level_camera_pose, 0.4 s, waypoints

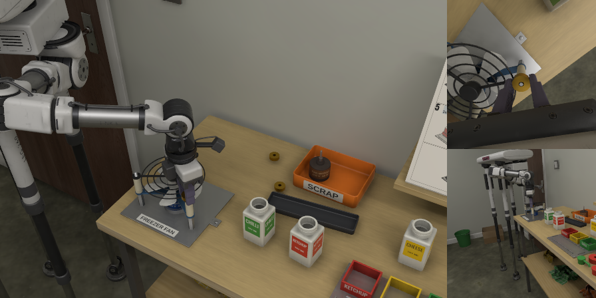R -127 878 881, 0 100 0, 46 0 -89, 28. Base. Camera 998, -3 64 76, 100 5 0
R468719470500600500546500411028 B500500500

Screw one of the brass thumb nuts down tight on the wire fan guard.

R468719470500600500545500410044
